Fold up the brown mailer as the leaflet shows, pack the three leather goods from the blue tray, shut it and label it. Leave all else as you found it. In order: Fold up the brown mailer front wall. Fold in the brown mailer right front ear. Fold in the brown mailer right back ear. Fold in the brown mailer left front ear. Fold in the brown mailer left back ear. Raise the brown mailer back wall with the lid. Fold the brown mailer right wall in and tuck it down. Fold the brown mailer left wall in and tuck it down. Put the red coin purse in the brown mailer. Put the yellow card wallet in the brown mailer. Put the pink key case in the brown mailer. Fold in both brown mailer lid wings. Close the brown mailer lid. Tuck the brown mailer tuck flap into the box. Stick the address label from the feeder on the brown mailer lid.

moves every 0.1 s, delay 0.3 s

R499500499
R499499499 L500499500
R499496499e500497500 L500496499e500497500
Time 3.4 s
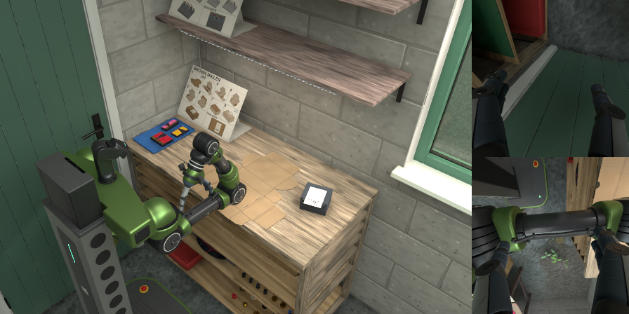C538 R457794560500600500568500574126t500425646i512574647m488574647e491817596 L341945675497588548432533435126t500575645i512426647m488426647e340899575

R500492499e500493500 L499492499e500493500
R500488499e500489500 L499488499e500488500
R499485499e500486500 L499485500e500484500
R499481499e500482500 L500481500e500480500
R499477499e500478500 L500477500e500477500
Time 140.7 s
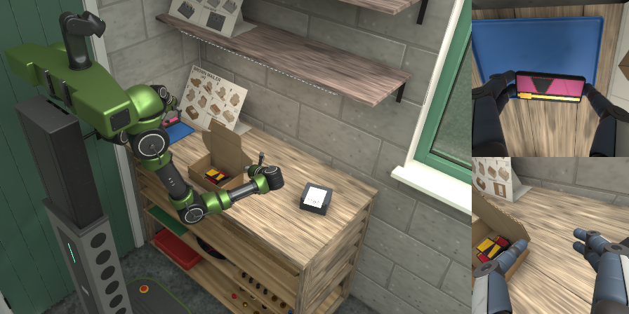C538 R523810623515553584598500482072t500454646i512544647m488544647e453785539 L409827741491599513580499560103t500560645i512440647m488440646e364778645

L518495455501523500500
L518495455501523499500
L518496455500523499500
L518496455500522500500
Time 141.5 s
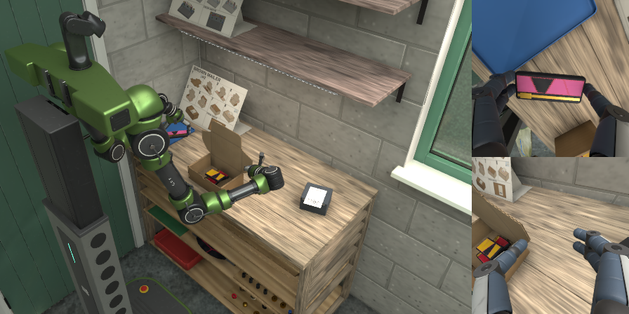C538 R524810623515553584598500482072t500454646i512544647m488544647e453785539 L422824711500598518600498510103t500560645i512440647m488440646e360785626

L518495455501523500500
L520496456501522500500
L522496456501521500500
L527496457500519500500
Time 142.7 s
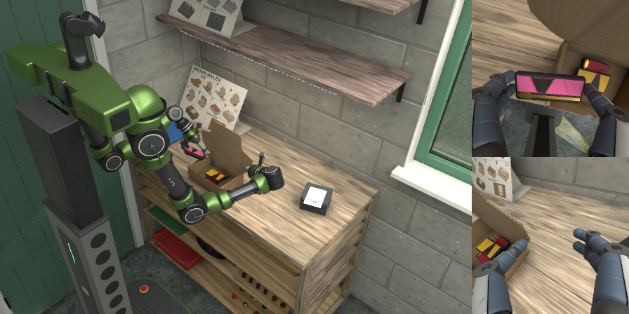C538 R524810623515553584598500482072t500454646i512544647m488544647e453785539 L451820666513598517582499443103t500560645i512440647m488440646e362787615

L525524479500506499500
L512536489
L504541495
L500537498
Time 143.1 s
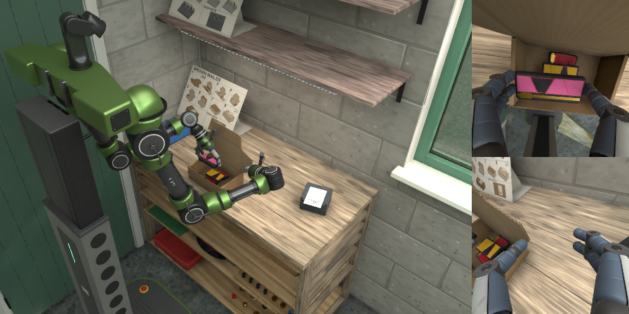C538 R524810623515553584598500482072t500454646i512544647m488544647e453785539 L467822653515598516574500433103t500560645i512440647m488440646e371785616

L499528500
L498516500
L498507500t500489501i500509501m500508501
hold
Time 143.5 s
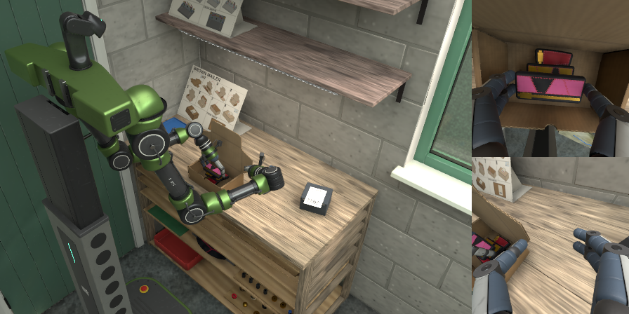C538 R524810623515553584598500482072t500454646i512544647m488544647e453785539 L471835650515598516572500431103t500560645i512440647m488440646e371785615

hold
hold
hold
hold
L498499501
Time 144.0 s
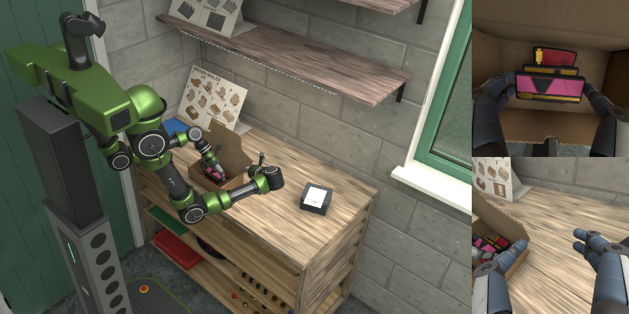C538 R524810623515553584598500482072t500454646i512544647m488544647e453785539 L470839650516598516572499431103t500559645i512440646m488440646e371785615

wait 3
Lt500492501i500507501m500506501
Lt500497500i500502500m500502500
Lt500501500i500499500m500499500
Lt500502500i500498500m500498500
Lt500503500i500497500m500497500
Lt500504500i500496500m500496500
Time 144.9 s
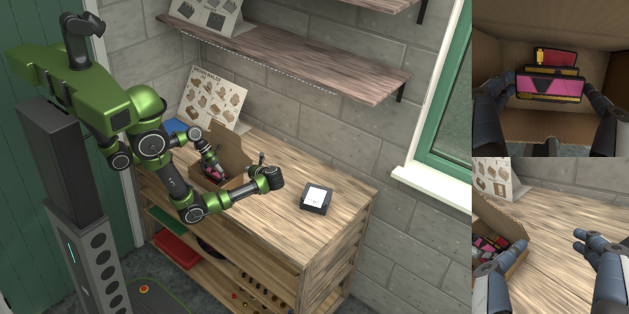C538 R524810623515553584598500482072t500454646i512544647m488544647e453785539 L470839650516598516572499431104t500560645i512439646m488439646e371785615

Lt500507500i500495500m500495500
Li500497500
Lt500503501m500498501
Lm500500501
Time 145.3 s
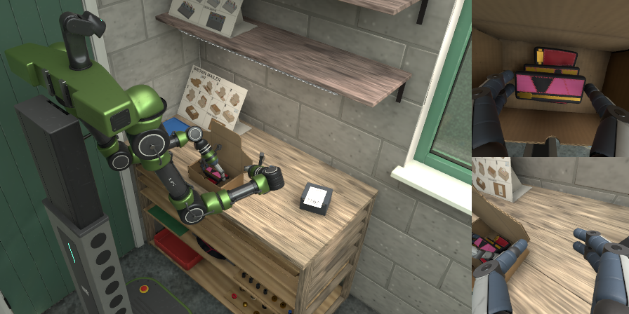C538 R524810623515553584598500482072t500454646i512544647m488544647e453785539 L470839650516598516572499431112t500564645i512435646m488435646e371785615

L499497499
L497483498
L496468496
L494456495
L494455494
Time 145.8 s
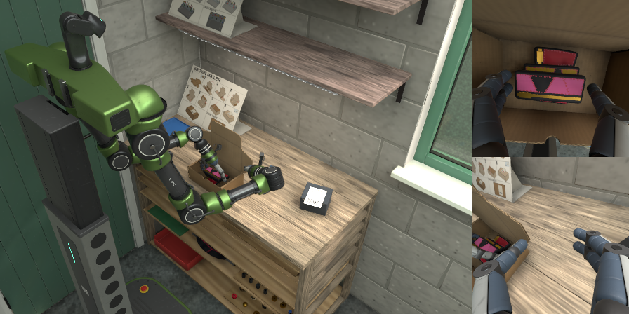C538 R524810623515553584598500482072t500454646i512544647m488544647e453785539 L470839650516598516572499431119t500568646i512433646m488432647e371785615

L495467496
hold
hold
hold
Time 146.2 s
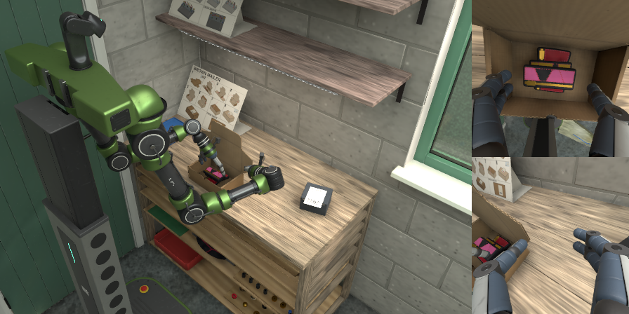C538 R524810623515553584598500482072t500454646i512544647m488544647e453785539 L469826649516597516572499431119t500568646i512433646m488433647e370785615

hold
R493499499500502500500 L488496508504504495500t500497500i500505501m500504500
R488499498500503500500 L477492515507508489500t500489500i500513501m500512500
R487499498 L467490521509512485500t500489500i500513500m500512500
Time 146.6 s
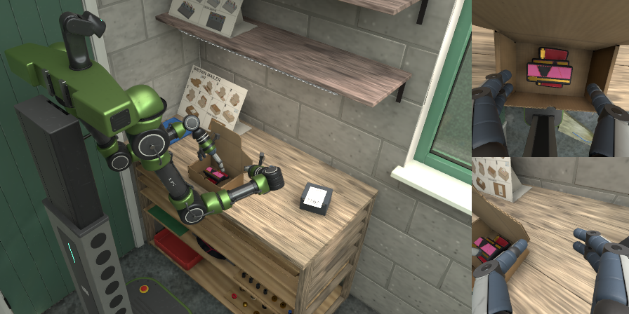C538 R524810623515553584598500482072t500454646i512544647m488544647e453785539 L469822648516598516572499431119t500568646i512433646m488433647e371785615

L465489522509513484500t500489500i500511500m500511500
L465490523510513484500t500490500i500511500m500512500
L467491524510512484500t500489500i500510500m500512500
L469491527510512484500t500490500i500505500m500505500
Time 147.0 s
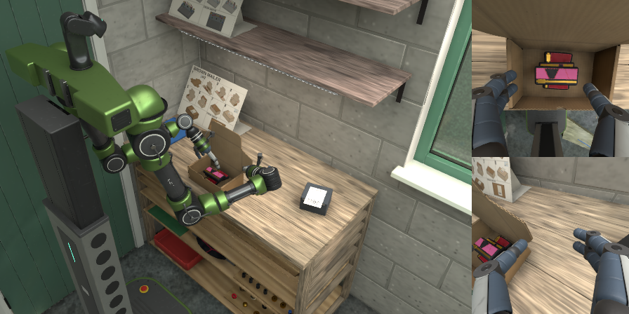C538 R522810623517553583598500480072t500454646i512544647m488544647e450786538 L465821651524595519568498427105t500562646i512440647m488440647e363787613

L472491530510512484500t500496500i500505500m500504500
L476490536510512484500t500501500i500501500m500501500
L481490542510512483500t500495500i500506500m500506500
L486490550510513483500t500498500i500501500m500502500
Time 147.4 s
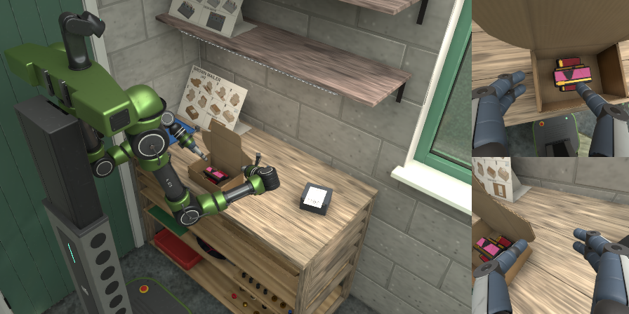C538 R521810623517553583598500480072t500454646i512544647m488544647e449786538 L452817661547585524554494416077t500548646i512453647m488454647e352789608

L490490555510512484500t500493499i500505500m500505500
L494490555509511485500t500501500i500499500m500499500
L495491550508510487500
L496493537506508490500t500503500
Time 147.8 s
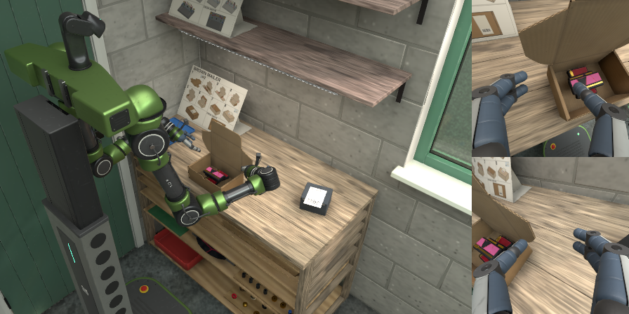C538 R521810623517553583598500480072t500454646i512544647m488544647e449786538 L446813675567570525539495408070t500544646i512457647m488457647e350789609

L497495524504505494500
L498497511502502497500
L499498504
hold
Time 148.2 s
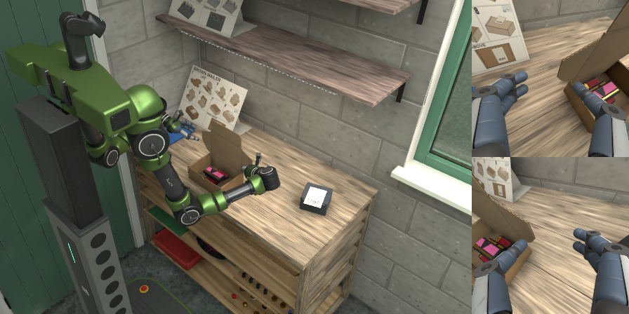C538 R521810623517553583598500480072t500454646i512544647m488544647e449786538 L445810693580556521526498404071t500545646i512457647m488457647e355787621

hold
hold
hold
hold
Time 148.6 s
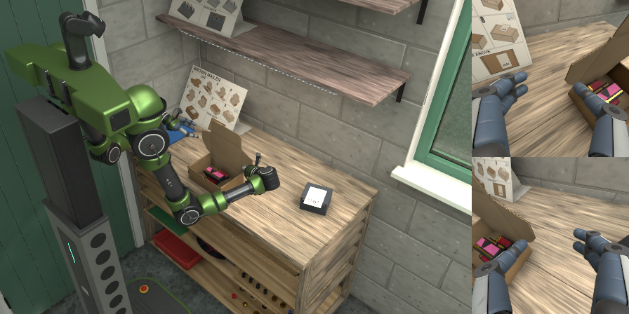C538 R521810623517553583598500480072t500454646i512544647m488544647e449786538 L444809696582553520524499403072t500545646i512456647m488457647e356787624

R499498499 L500500498
hold
hold
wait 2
R492499508t500504500i500495500m500495500 L509499493t500495500i500505500m500505500
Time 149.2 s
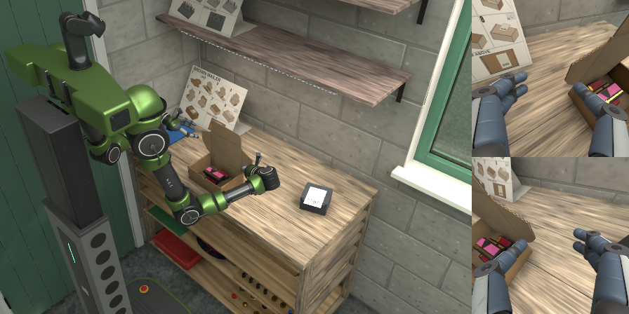C538 R521809623517553583598500480072t500454646i512544647m488544647e449786538 L445810695582553520525499403072t500545646i512456647m488457647e356787624

R486499517 L518499487
R481499524500501500500t500504500i500495500m500495500 L526499483501501500500t500495500m500505500
R480499525t500505500i500495500m500495500 L528498481t500495500i500505500m500505500
R479499525t500505500i500495500m500495500 L528498481t500495500i500505500m500505500
R480499524t500505500i500495500m500495500 L526499482t500495500i500505500m500505500
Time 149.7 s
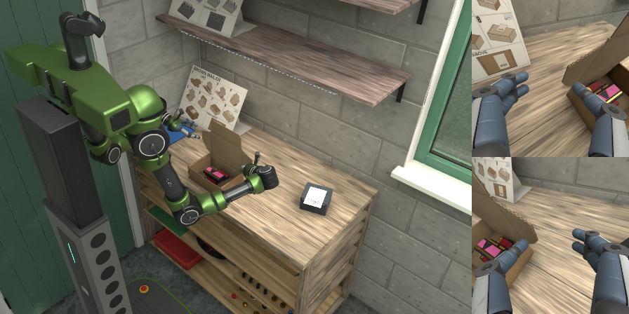C538 R519809625517553583598500480067t500457646i512541647m488541647e448786538 L447810694582553520525499403066t500542646i512459647m488459647e356787623

R486499517t500505500i500495500m500495500 L518499487t500495500i500505500m500505500
Rt500505500i500495500m500495500 Lt500495500i500505500m500505500
Rt500505500i500495500m500495500 Lt500495500i500505500m500505500
Rt500506500i500495500m500495500 Lt500495500i500505500m500505500
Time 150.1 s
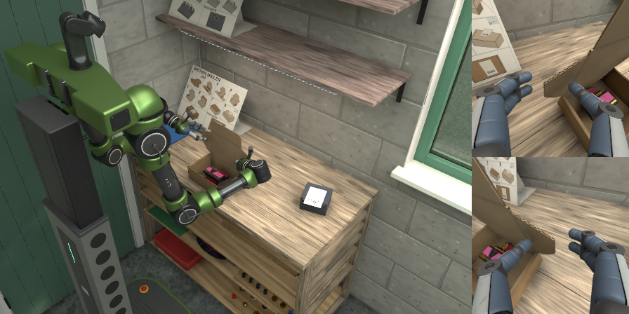C538 R512809634518553583598500479057t500462646i512536647m488536647e446787540 L457809687582553520524500403055t500537646i512464647m488465647e358787622

Rt500506500i500495500m500495500 Lt500495500i500505500m500505500
Rt500506500i500495500m500495500 Lt500495500i500506500m500505500
Rt500506500i500495500m500495500 Lt500495500i500505500m500505500
R498499498t500506500i500495500m500495500 L499500499t500495500i500505500m500505500
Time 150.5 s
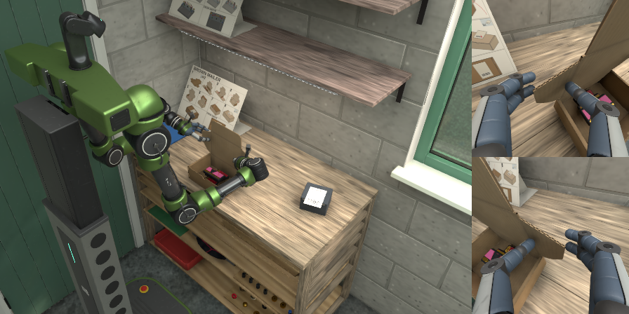C538 R511809636518553583598500479046t500468646i512530647m488530647e445787540 L460809686582553520524500403045t500531646i512470647m488470647e359787622

R497499497t500506500i500495500m500495500 L498499497t500495500i500506500m500505500
R496499496t500500499i500495500m500495500 L496499496t500495500i500505500m500505500
R495499495i500495500m500495500 L495499494t500501500i500506500m500505500
R493499495i500495500m500494500 L495499494t500502500i500506500m500501500
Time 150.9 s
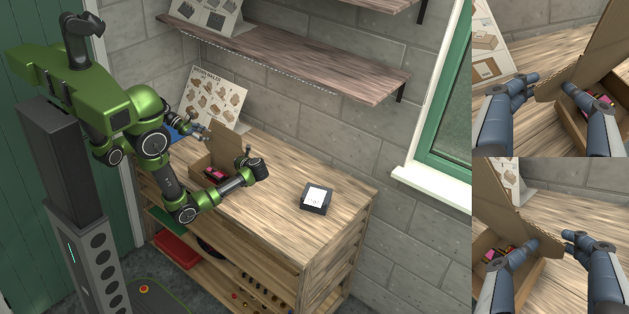C538 R510809636518553583598500479033t500474646i512525647m488525647e445787540 L460809686582553520524500403033t500526646i512475647m488476647e359787622

R492499495t500499500i500495500m500494500 L495499492i500506500
R491499495500501500500i500495500m500499500 L495499491i500506500
R491499495i500495500 L495499490500499500500i500506500
R490499495500502499500t500499500i500495500 L495499491500498500500i500506500
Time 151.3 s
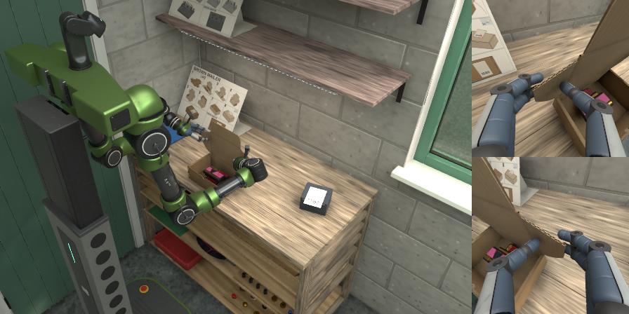C538 R509809635518553583598500479028t500475645i512519647m488520647e444787539 L458809684582553520524500403026t500524646i512482647m488479647e358787620

Ri500495500m500501499 L496498493i500506500
Ri500495500 Li500506500
R498499499i500494500 L499499498i500506500
Ri500494500 Lt500492498i500505498m500507498
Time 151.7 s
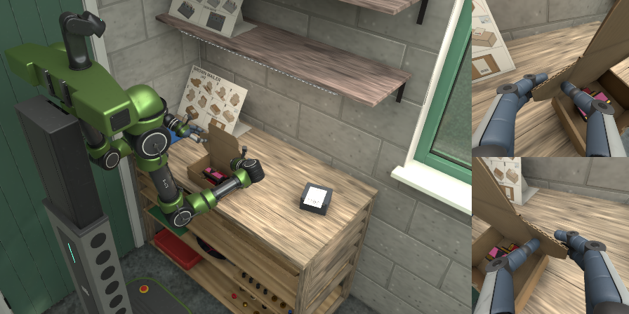C538 R506809634519553583598500478025t500474645i512514647m488519647e440788537 L457809682582553521525500403025t500525646i512488647m488478647e356788617

Ri500497499 Lt500485495i500509495m500512496
Rt500507498i500495497m500494498 Lt500488496i500506496m500509497
Rt500515496i500491495m500489497 Lt500492498i500505498
Rt500519493i500488493m500486495 Lt500494498i500504498m500507498
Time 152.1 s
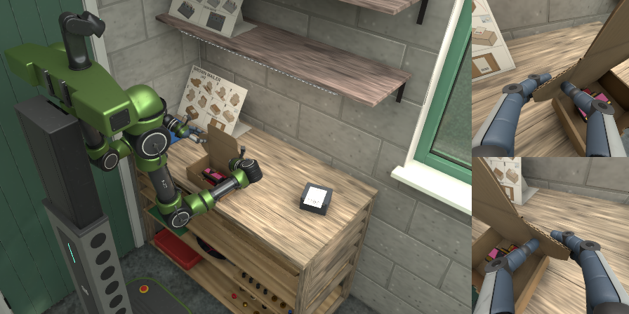C538 R505809633520553582597499477023t500474645i512508647m488520646e439788536 L456809681582553522526500403021t500524646i512494647m488479647e355788616

Rt500512496i500492496m500491497 Lt500493498i500505498m500509498
Rt500507498i500494498m500492498 Lt500492497i500507497m500510497
Rt500507498i500493497m500491497 Lt500490496i500508496m500510496
Rt500509498i500491497m500490497 Lt500488495i500509496m500510496
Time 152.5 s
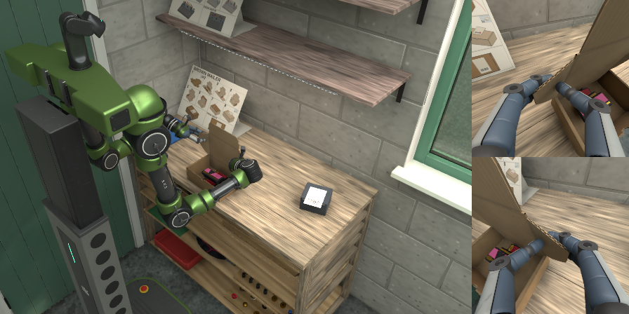C538 R505809633520553582597499477008t500483643i512502644m488514645e439788536 L457809681582553521525500403008t500516643i512498645m488484645e355788617

Rt500510496i500491496m500490496 Li500508496
Rt500511496i500490496m500489496 Lt500488496i500510496m500511496
Rt500512495i500490495m500489496
hold
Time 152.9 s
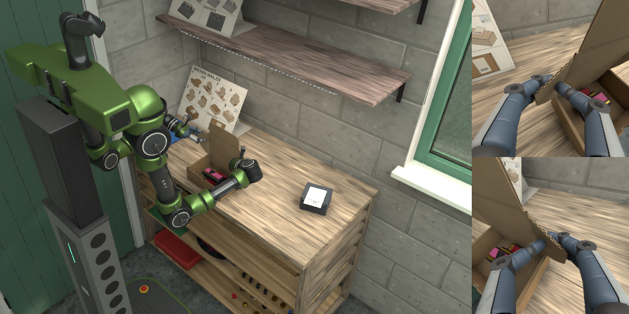C538 R505809633520553583597499477005t500484643i512501644m488512645e439788536 L457809681582553521525500403005t500515643i512499644m488487645e355788617

Ri500490495 Lt500488495i500511495m500511496
hold
R497500499500505500500t500518492i500485492m500486494 L499499496500496500500t500482492i500515492m500515494
R492500497500511500500t500519491i500484491m500485493 L498500490500492500500t500480491i500516491m500516493
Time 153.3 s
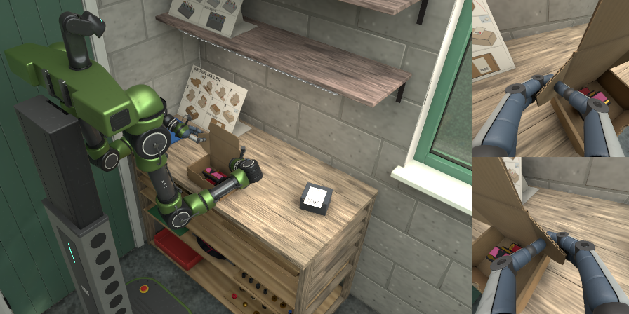C538 R505809633519553583597499477003t500485643i512499644m488510644e439788536 L457809681582553521525500403003t500514643i512500645m488489644e355788617

R487500496500518500500t500520491 L497500484500486500500i500516491m500516493
R482500496500522500500i500484491m500486494 L497500480500481500500i500517490
R480500498500524500500i500483491 L499501477500477499500t500482491i500519490m500515493
R478501499501524500500i500482490m500486494 L501501476501476499500
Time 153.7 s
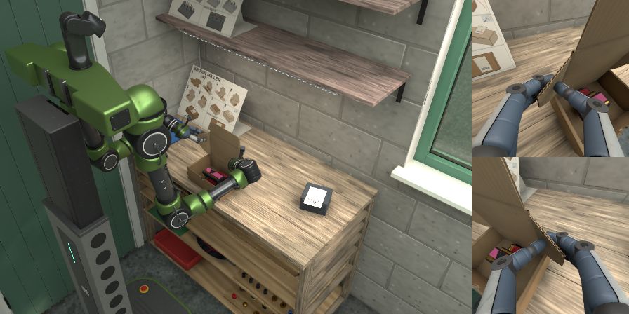C538 R505809633523553581596500473001t500486642i512499644m488508644e437789535 L457809680581553524529500404000t500513643i512500645m488491644e354788615

R478502501501524500500i500480489 L503502476501476500500i500520489m500513494
R478502503501524500500m500489496 L505503477500476500500t500482491i500521488m500510496
R482502504500519500500 L505503481500482500500
R488501503t500518491i500479488m500493497 L503502487500490499500
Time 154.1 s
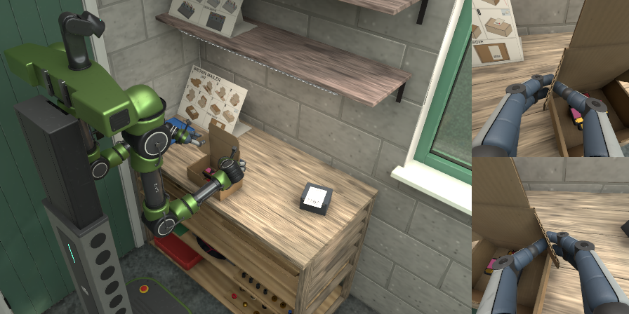C538 R500809632544553572585499448000t500488642i512500644m488506643e425790527 L456810674573553543551500414000t500511643i512499645m488494643e346790604

Lt500481490i500524487m500506497
R496501501500500500500
Ri500477487m500495498
hold
